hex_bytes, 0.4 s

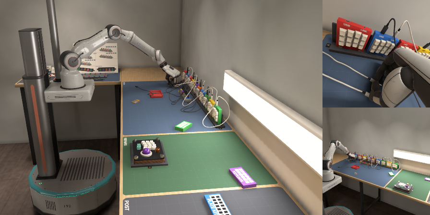R 110 660 2277, 4 99 14, 95 1 -31, 0, tips 25 53 154, 26 76 157, 9 62 103, -14 57 92, -30 56 83. Base. Camera 659, 0 35 94, 100 -1 0

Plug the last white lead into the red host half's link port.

7FD7FC806800800800FF180A82A7F88017F08028028037B68027FB7BF7FA8017D9800800800
